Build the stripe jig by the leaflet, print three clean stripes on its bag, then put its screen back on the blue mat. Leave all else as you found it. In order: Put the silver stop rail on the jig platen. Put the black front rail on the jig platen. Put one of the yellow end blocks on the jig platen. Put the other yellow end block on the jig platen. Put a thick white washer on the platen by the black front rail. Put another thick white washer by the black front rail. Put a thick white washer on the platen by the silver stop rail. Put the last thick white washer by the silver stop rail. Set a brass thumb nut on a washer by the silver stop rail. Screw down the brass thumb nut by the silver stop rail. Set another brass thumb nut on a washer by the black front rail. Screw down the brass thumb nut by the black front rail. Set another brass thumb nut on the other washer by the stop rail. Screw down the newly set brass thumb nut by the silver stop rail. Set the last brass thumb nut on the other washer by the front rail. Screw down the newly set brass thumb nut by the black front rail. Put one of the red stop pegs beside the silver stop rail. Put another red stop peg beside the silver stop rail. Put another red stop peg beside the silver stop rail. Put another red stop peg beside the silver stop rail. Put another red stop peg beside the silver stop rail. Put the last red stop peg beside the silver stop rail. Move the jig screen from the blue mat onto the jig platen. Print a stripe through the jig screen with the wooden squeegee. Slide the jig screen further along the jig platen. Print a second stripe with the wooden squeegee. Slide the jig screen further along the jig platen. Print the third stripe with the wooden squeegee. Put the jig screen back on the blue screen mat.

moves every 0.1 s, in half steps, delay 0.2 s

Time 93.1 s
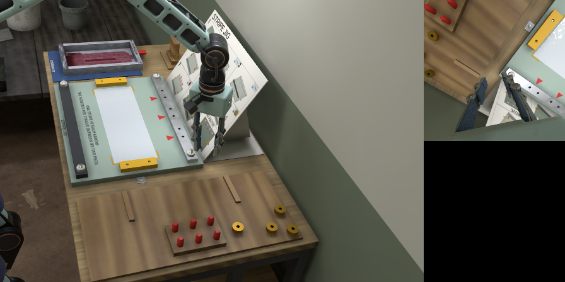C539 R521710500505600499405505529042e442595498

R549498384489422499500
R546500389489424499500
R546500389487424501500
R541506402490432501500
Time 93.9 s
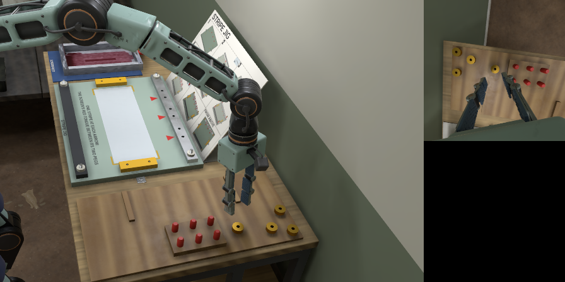C539 R540712455509599492428501430042e452609468

R503532495499496499500
R501518499
R499510501
hold
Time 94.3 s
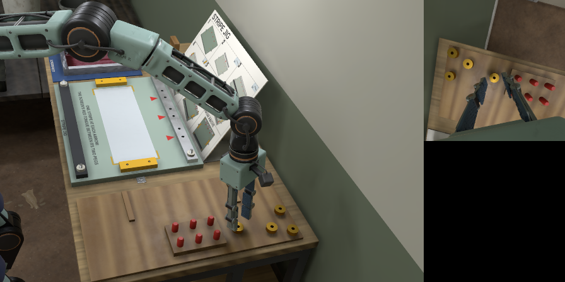C539 R541720452510599492434501425042e454616465

hold
R500498500
hold
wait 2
R501504501
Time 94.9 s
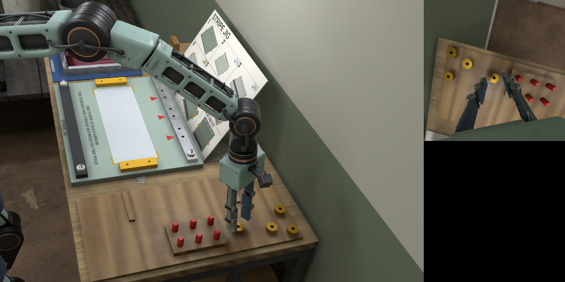C539 R541721452510599492434501425042e454616465

R501508501
R501510501
R501510501
R501510501
R500512500
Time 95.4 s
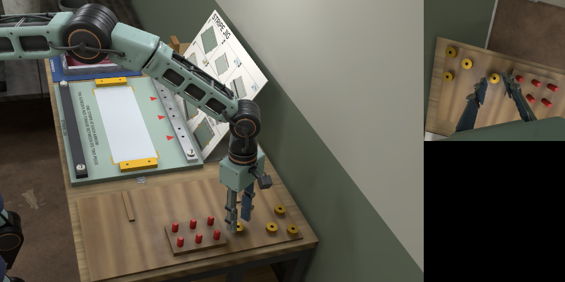C539 R541722452510599492434501425042e454617465

R500512500
R500512500
R500512500
R500512500
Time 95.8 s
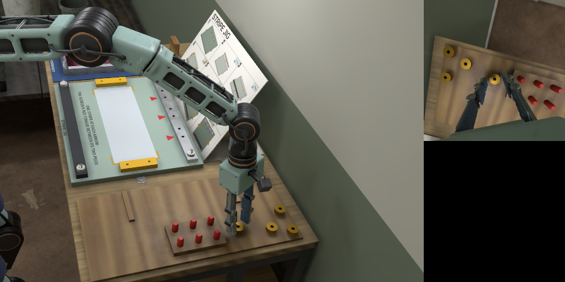C539 R541725452510599492434501425042e454619465

R500510500
hold
R500502500
R500500500500500500460
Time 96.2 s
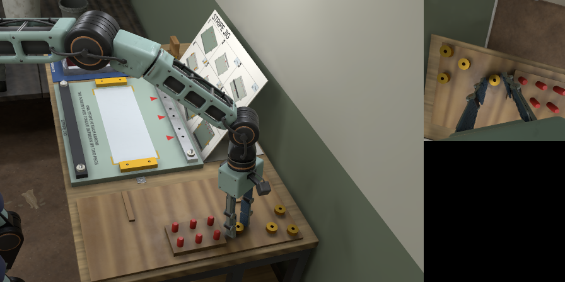C539 R541727452510599492434501425042e455621465

R500500500500500500460
R500500500500500500460
R500500500500500500465
hold
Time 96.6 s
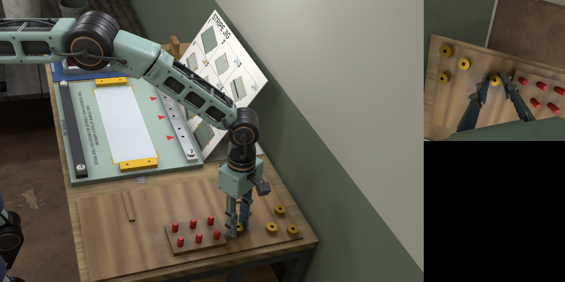C539 R541727452510599492434501425029e455621465

hold
hold
hold
R500488500
R500474500
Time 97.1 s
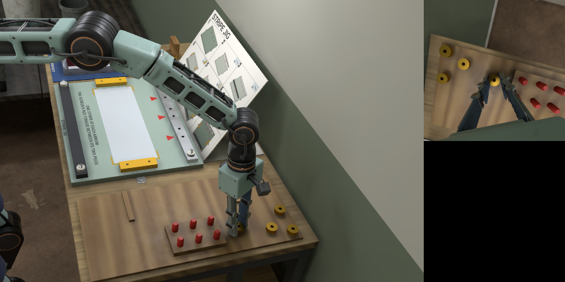C539 R541727452510599492434501425027e455621465

R497450503
R494436508501502501500
R489436523501506501500
R479448543500510500500e484444533
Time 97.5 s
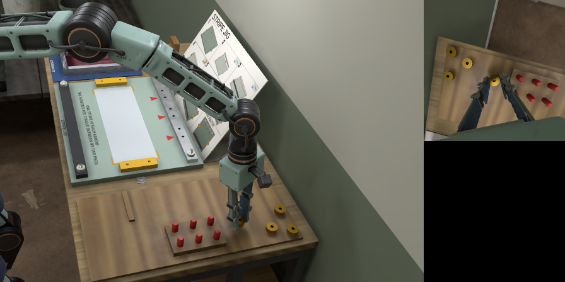C539 R541720453511599492434501425027e454617465

R467468565499514501500e482444551
R457484581499518501500
R451496595499522501500
R446498602500524500500
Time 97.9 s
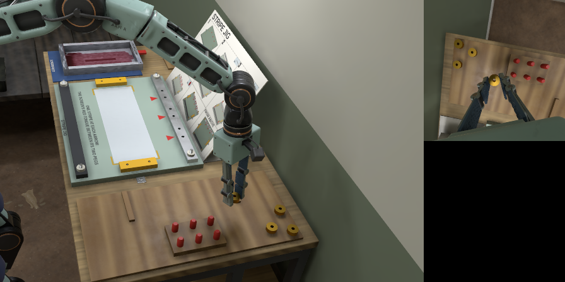C539 R535710463510599491428501431027e450605472

R445498603500524500500
R445498603501524501500
R446498605500524503500
R448500601500524503500
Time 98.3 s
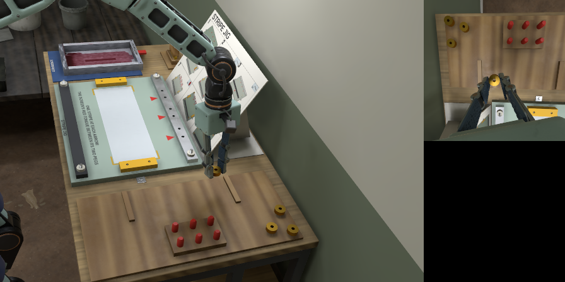C539 R524710485508599489417501445027e445595486

R453500588499520501500
R461502573500516500500e476494551
R473510554501512501500
R484520533501508501500
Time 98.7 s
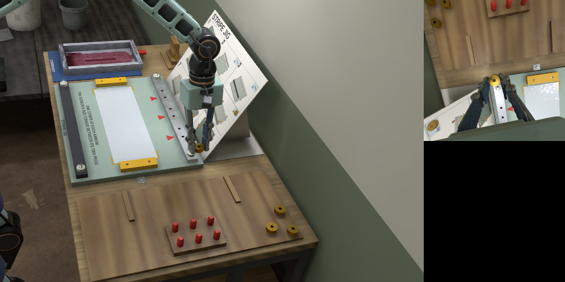C539 R513710506506599487409500459027e439591499

R491522516
R495518507500502500500
R499512501
hold
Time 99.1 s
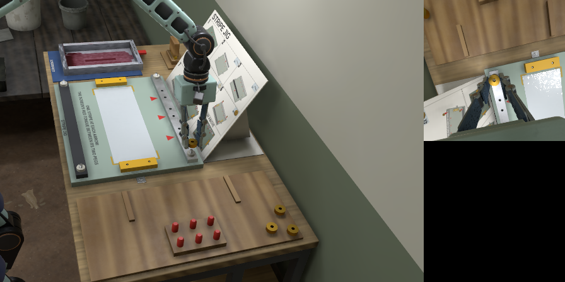C539 R509714512504599488407499464027e437592505

hold
hold
hold
R501500501
R503504503
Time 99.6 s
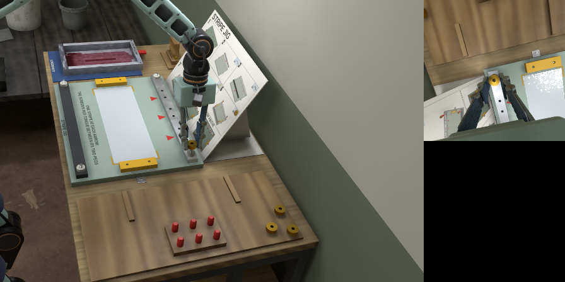C539 R509715512504599487407500464027e438593505

R503508503
R501508501
R501506499
R500506500
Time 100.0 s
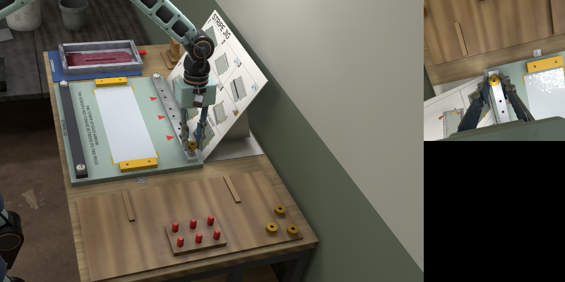C539 R510716513504599487407499464027e438594506

R500506500
R500506500
hold
R499506499
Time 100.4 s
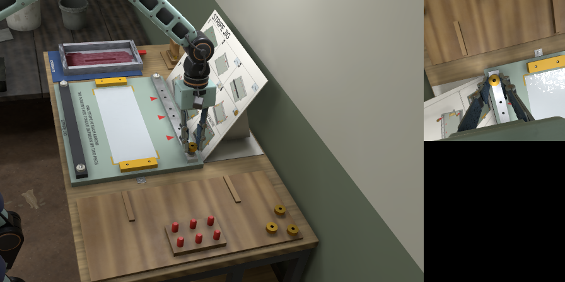C539 R510717513504599487407500464027e439595506

R499506499
R500506500
hold
R501502499
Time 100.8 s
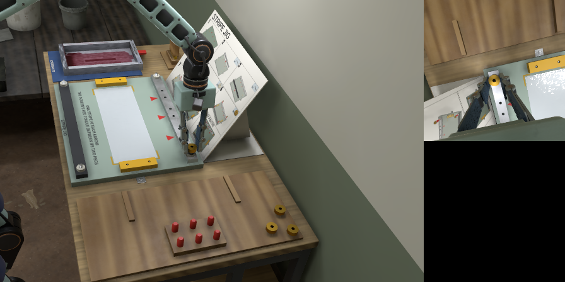C539 R510719513504599488407500464027e439596506

hold
hold
R500500500
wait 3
R500500500500500500512
hold
hold
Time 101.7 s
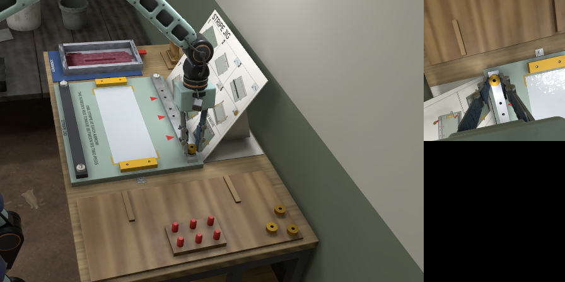C539 R510719513504599487407500464027e439596506

hold
R500500500500492500500
R501502499503470500500
R500502497505446503500
